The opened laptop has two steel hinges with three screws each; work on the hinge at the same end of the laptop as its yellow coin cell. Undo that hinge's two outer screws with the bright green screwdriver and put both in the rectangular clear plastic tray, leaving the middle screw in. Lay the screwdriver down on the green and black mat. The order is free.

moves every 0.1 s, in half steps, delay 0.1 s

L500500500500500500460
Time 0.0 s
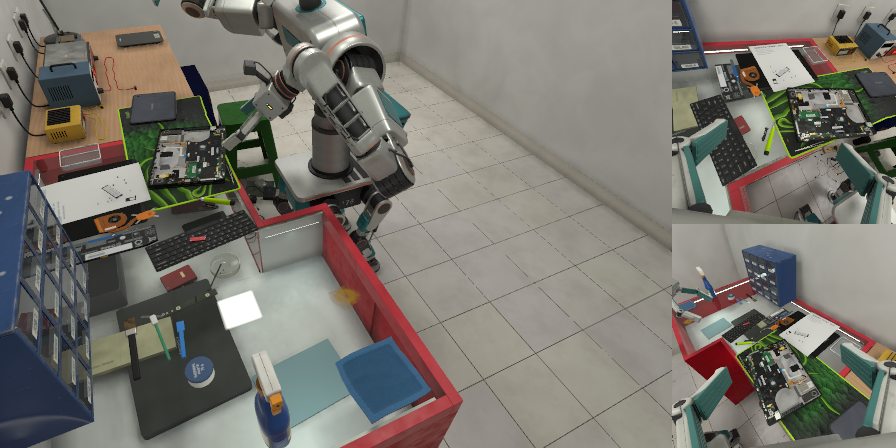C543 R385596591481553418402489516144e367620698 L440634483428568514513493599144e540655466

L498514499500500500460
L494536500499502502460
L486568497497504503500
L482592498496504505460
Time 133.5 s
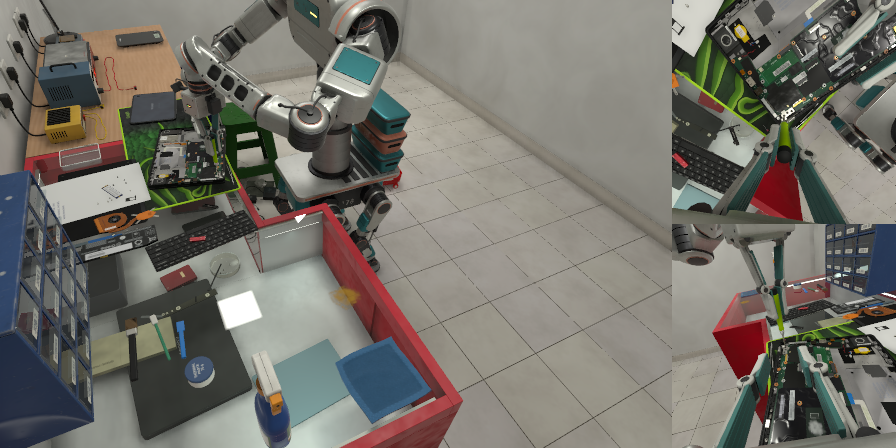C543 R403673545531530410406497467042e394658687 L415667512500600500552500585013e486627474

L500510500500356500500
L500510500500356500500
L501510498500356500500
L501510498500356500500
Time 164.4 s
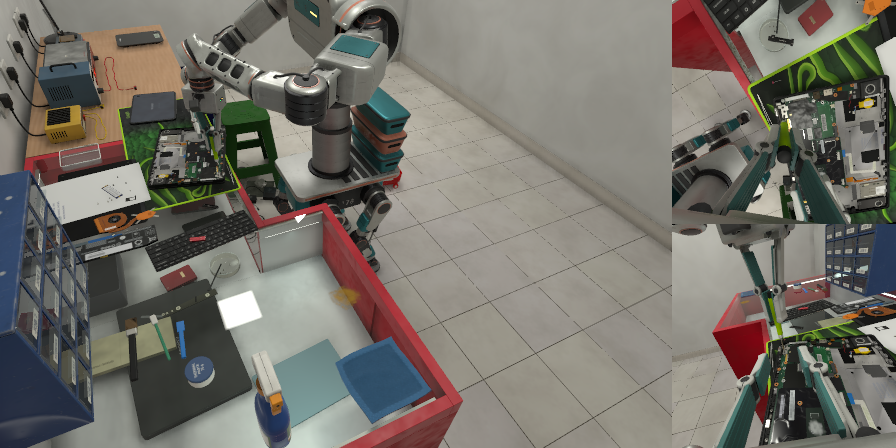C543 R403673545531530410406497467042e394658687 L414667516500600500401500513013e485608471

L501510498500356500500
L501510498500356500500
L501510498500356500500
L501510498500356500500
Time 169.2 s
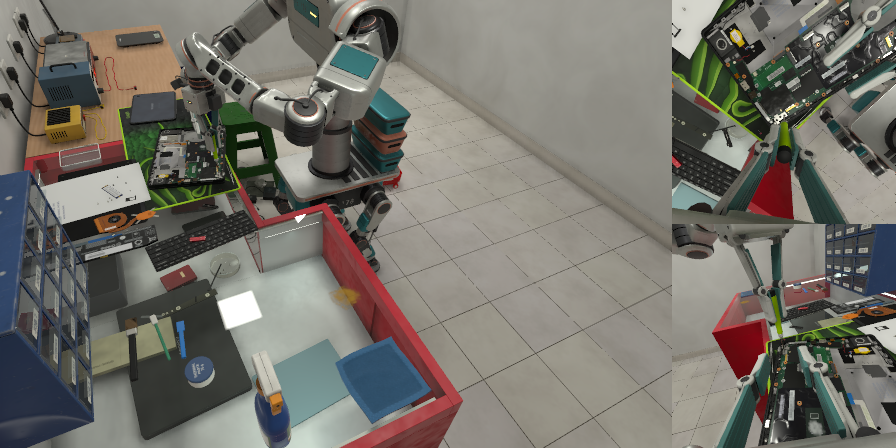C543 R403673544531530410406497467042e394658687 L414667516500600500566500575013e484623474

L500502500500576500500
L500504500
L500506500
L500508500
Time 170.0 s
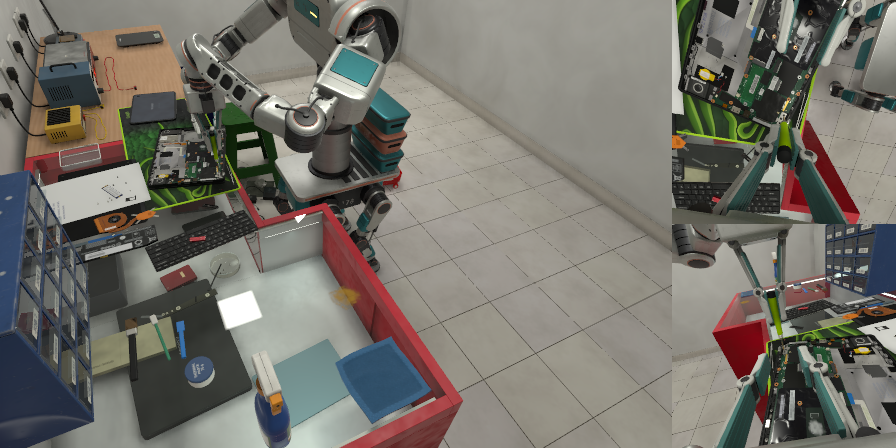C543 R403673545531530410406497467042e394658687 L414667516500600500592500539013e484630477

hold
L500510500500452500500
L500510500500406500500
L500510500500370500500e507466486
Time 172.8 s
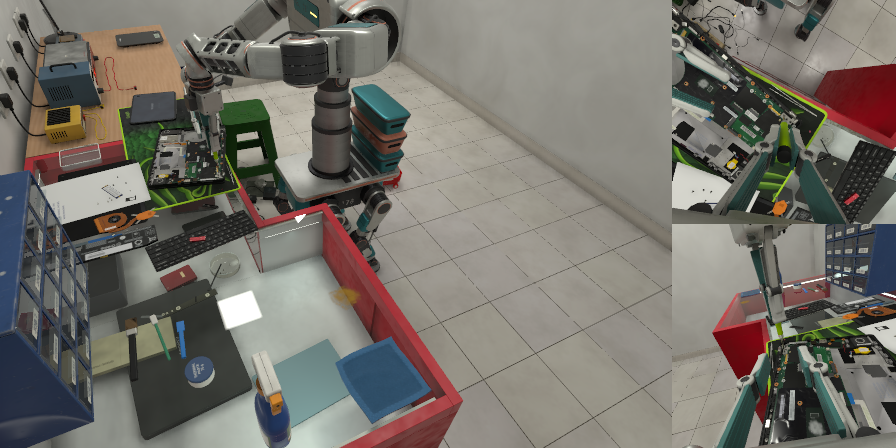C543 R403673545531530410406497467042e394658687 L414667516499600499572500431013e485587473

L503512499502356501500
L503512499502356501500
L503510499502364501500
L501504498501402498500e495462515
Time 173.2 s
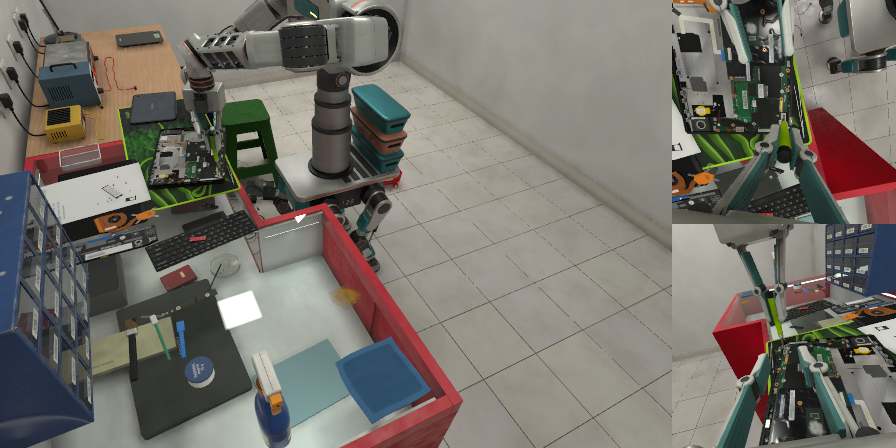C543 R403673545531530410406497467042e394658687 L414667516499600500599501517013e484578475

L500498500501454498500
L500498500500526500500
L501498498500584500500
L501498498500622500500
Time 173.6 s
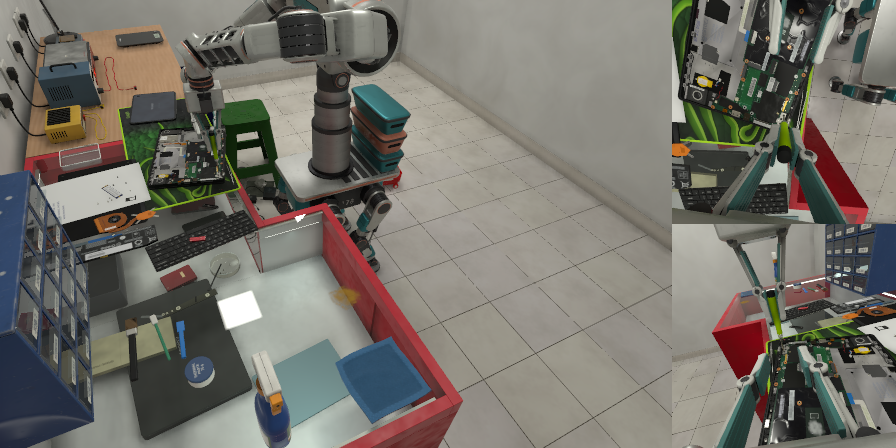C543 R403673544531530410406497467042e393659687 L414667516500600500597500526013e484576476

L500500500500636500500
L500500500500640500500
L500500500500642500500
L500500500500642500500
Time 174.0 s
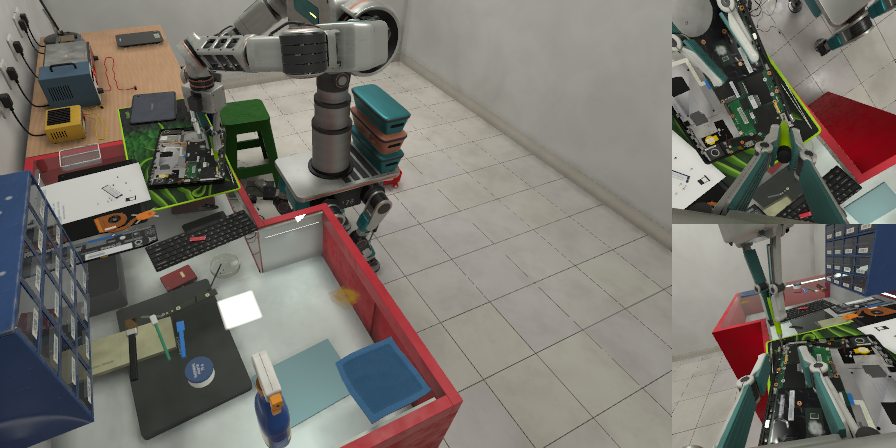C543 R403673544531530410406497467042e393658687 L414666516500600500580500440013e485584473

L500502500498642499500
L500502500498642499500
L500500500498640499500
L500500500500640500500
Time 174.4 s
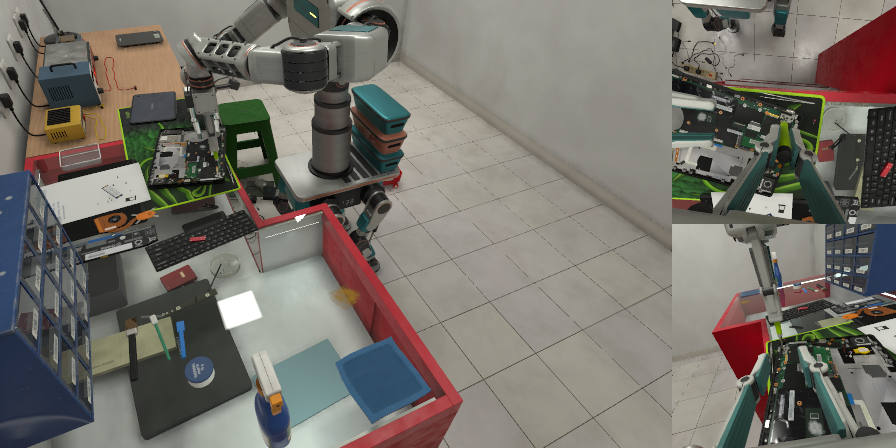C543 R403673544531530410406497467042e393658687 L414667516500600500519500402013e485590472

L500500500500640500500
L500502500500642500500
L499502502498642499500
L499500502498642499500
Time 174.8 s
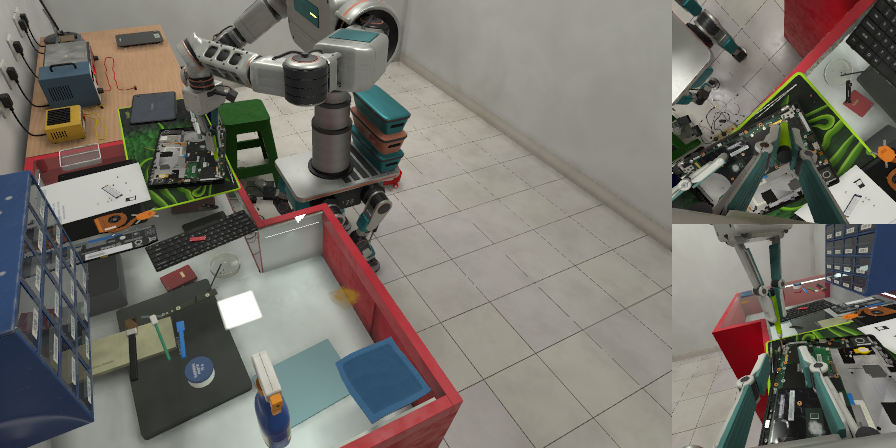C543 R403673544531530410406497467042e393658687 L414666516499600500440500420013e486596471

L500500500498642499500
L500500500500642500500
L500502500500642500500
L500500500500640500500
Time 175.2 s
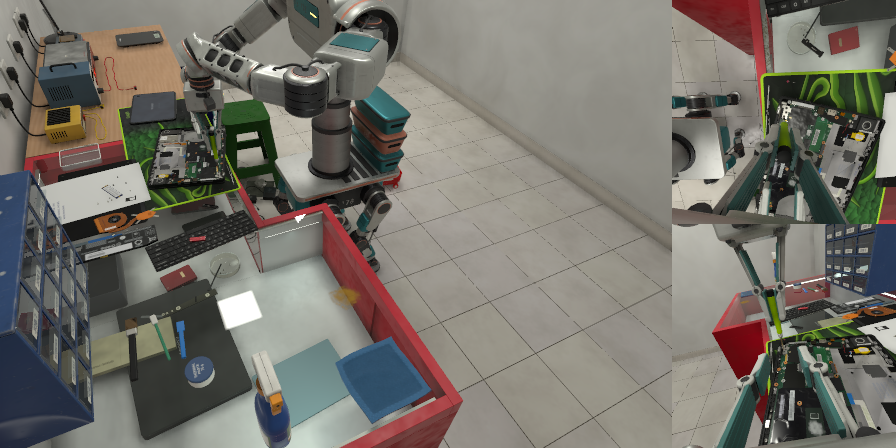C543 R403673544531530410406497467042e393659687 L414666516500600500400500491013e485603471

L500500500498640499500
L500500500498642499500
L500502500498642499500
L500502500500642500500
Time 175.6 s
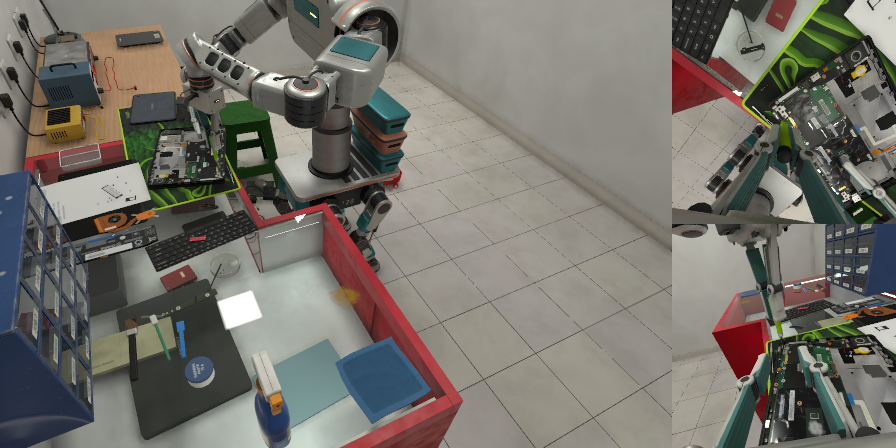C543 R403673544531530410406497467042e393659687 L414666516500600500427500568013e485610471

L500500500500640500500e499546508
L500500500500640500500
L500500500498642499500
L500502500498642499500e495550515
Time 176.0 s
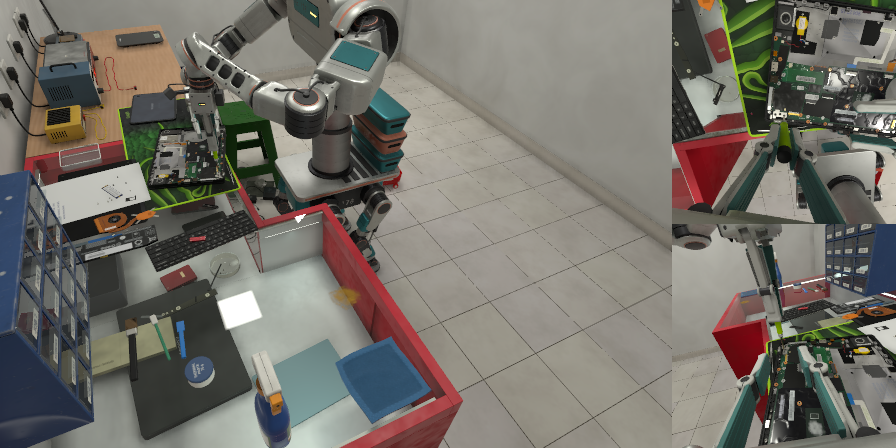C543 R403673544531530410406497467042e394658687 L414666516500600500501500600013e485617473

L500502500498642499500
L500500500500640500500
L501500498500634500500
L500502500500594500500
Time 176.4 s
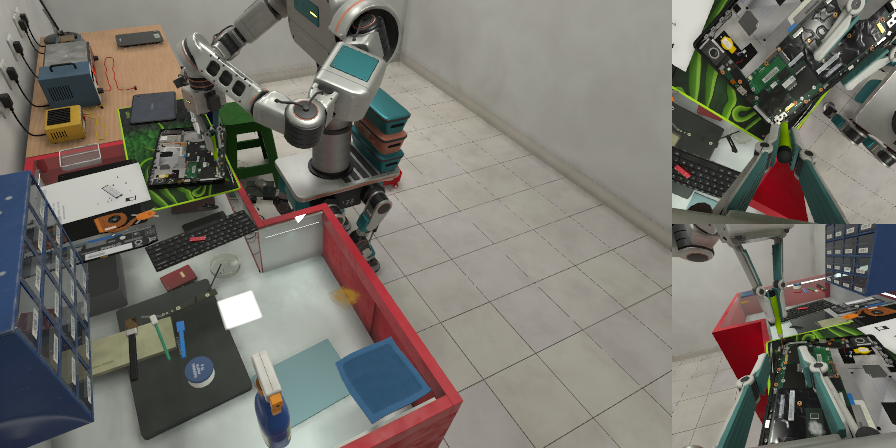C543 R403673544531530410406497467042e394658687 L414666516499600500575501566013e484625475

L500504500498550499500
L500506500
L500506500
L500508500
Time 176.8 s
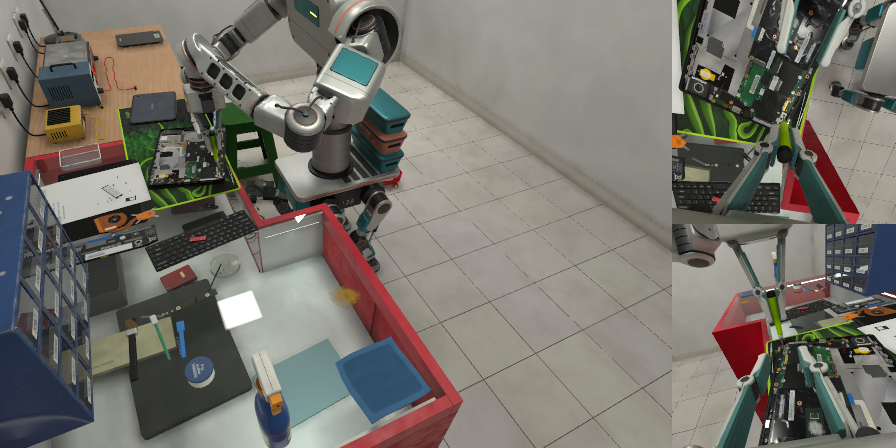C543 R403673544531530410406497467042e394658687 L414667516500600499592501539013e484629477

L500510500
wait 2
L500510500500454500500e503498497
L500510500502406501500e506484489
L500510500502370501500e507470486
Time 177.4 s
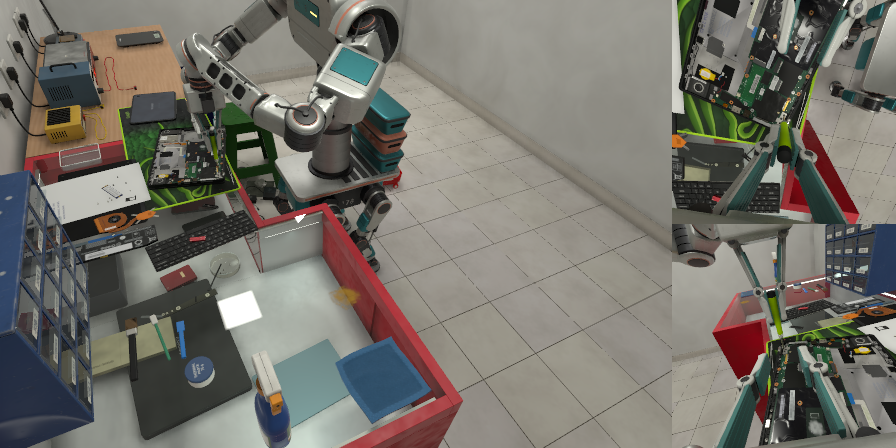C543 R403673545531530410406497467042e394658687 L414667516500600499590501544013e483629477

L501510498502358501500e508462484
L500510500502356501500e507460486
L500510500500356500500e507460488
L500510500500356500500
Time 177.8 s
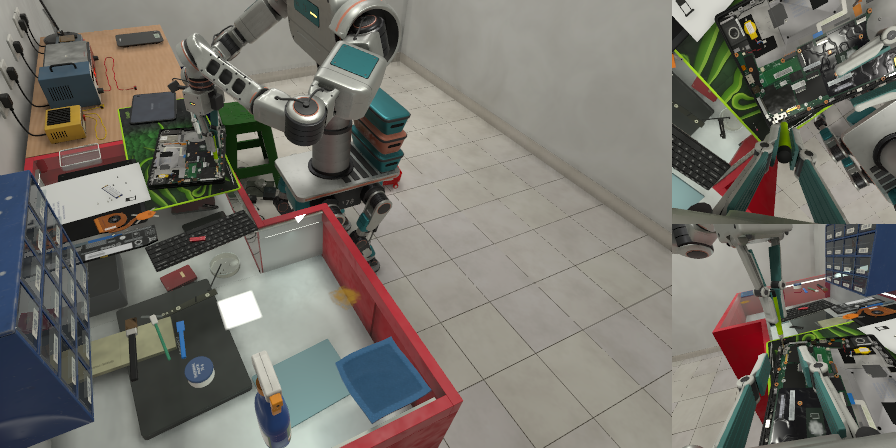C543 R403673545531530410406497467042e394658687 L414667516500600500533500594013e484622474

L500510500500356500500
L501510498500356500500
L501510498500356500500
L501510498500356500500
